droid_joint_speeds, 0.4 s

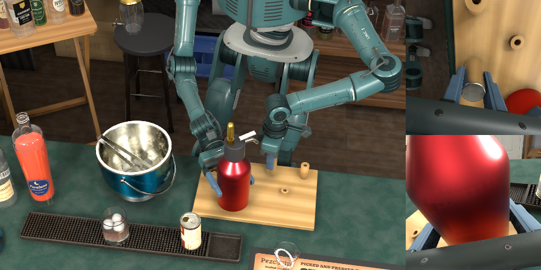R joints 26 -2 -36 74 -138 25 -29, 586 110 83, 66 71 -26, 73 -68 0, 90. L joints 79 42 -98 102 -101 77 152, 444 174 65, 0 -1 -100, 100 1 0, 28. Torso joints 376. Base. Camera 1748 482 1467, -67 -27 -70, -36 93 -1

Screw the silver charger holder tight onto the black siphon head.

[0.00, 0.00, 0.01, 0.01, -0.02, 0.02, 0.01, 0.23, 0.40, 0.07, 0.14, 0.15, 0.38, 0.35, 0.17, 0.99, -0.005, 0.000, 0.000, 0.000]
